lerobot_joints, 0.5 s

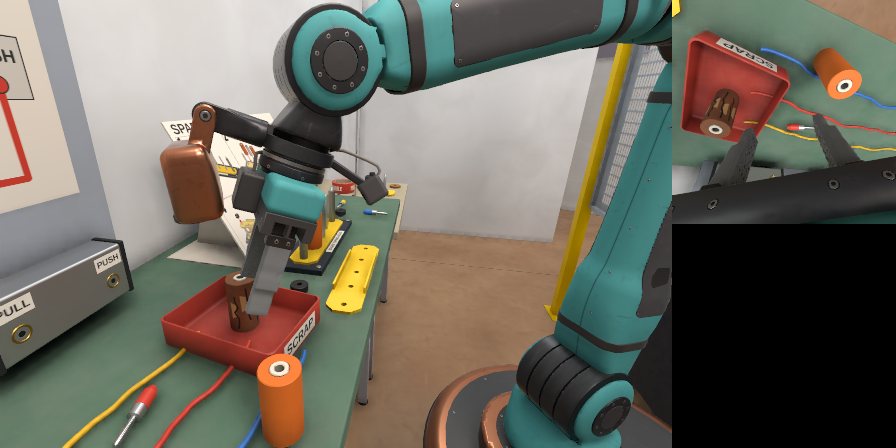R joints -30 -13 116 0 57 -1, 525 264 121, 31 17 -94, -51 86 -1, 64. Camera 377 552 303, 19 -92 -35, -98 -21 0
{"j1.pos": -29.7, "j2.pos": -13.1, "j3.pos": 115.9, "j4.pos": -0.2, "j5.pos": 56.6, "j6.pos": -0.7, "grip.pos": 58}

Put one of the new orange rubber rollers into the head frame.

{"j1.pos": -38.4, "j2.pos": -13.6, "j3.pos": 118.1, "j4.pos": 0.2, "j5.pos": 54.9, "j6.pos": -0.4, "grip.pos": 58}
